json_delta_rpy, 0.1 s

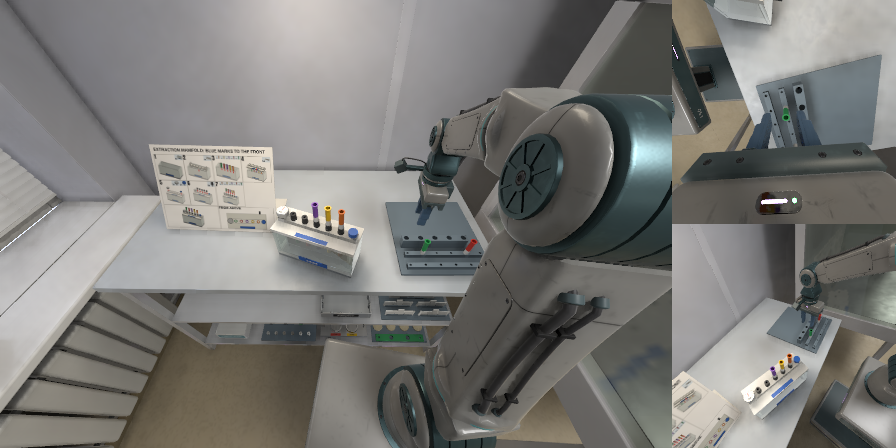R 473 9 200, 0 0 -100, 100 3 0, 36. Base. Camera 2 164 641, 67 12 -74, 17 -98 0

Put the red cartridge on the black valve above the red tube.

{"arm": {"position": {"x": 4.1, "y": -25.1, "z": -9.0}, "rotation": {"roll": 0.2, "pitch": 0.1, "yaw": 1.1}}}
